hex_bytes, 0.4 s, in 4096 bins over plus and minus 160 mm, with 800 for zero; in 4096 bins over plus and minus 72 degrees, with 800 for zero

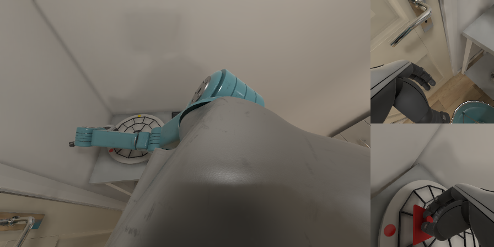R -383 586 351, 0 100 0, -3 0 100, 5, tips 16 35 124, 24 55 125, 7 54 125. L -296 500 -99, 44 88 18, 90 -44 -4, 60, tips 15 -9 124, 21 -84 125, 4 -84 125. Base. Head -73 52. Camera 672, 0 78 62, 100 0 0

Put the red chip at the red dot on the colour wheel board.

82E7E38F77FC7F8806FFF8008008008008008008008008008008008008008008005FE800800800800800800800800800800800800800800
